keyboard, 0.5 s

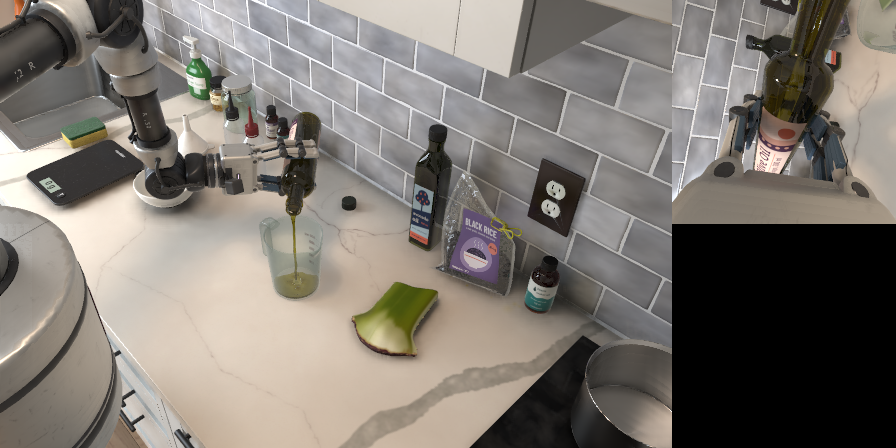R -60 658 955, 97 9 22, -9 100 -1, 60. Camera 1738, 0 64 77, 100 0 0

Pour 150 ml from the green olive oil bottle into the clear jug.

> r1 x10
